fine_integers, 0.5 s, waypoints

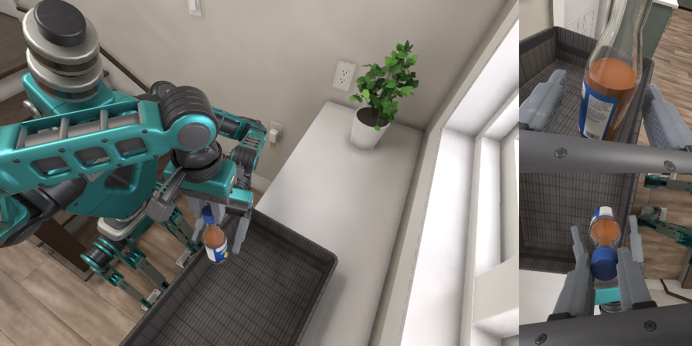R 421 -40 1186, 0 0 -100, -97 -26 0, 26. L 422 -43 1069, 24 -95 -21, -97 -25 1, 78. Camera 620 -225 1606, -30 56 -77, 87 49 1
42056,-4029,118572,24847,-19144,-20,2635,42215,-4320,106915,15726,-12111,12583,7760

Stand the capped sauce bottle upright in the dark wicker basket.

42371,-4009,115720,24849,-19136,-6,46,40378,6755,107664,15716,-12124,12584,7760
